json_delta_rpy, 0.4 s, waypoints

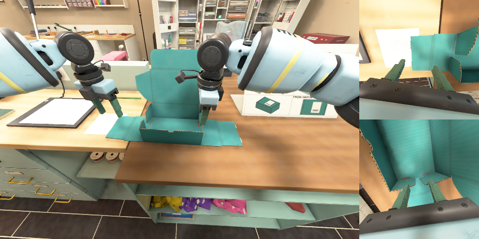R 557 -82 942, 8 0 -100, 100 -6 8, 49. L 574 256 944, 0 -5 -100, -30 -95 5, 70. Base. Head 0 42. Camera 225 0 1220, 74 0 -67, 0 -100 0

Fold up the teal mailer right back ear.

{"right": {"position": {"x": 0.5, "y": -0.9, "z": -13.5}, "rotation": {"roll": -0.2, "pitch": 1.3, "yaw": 0.0}, "grip": 0.45}, "left": {"position": {"x": 11.9, "y": 40.4, "z": -26.9}, "rotation": {"roll": 2.6, "pitch": 0.4, "yaw": 9.3}}, "base": {"forward": 0.1, "left": 0.2, "turn_left": 0.0}, "head": {"pan": 0.1, "tilt": 0.0}}
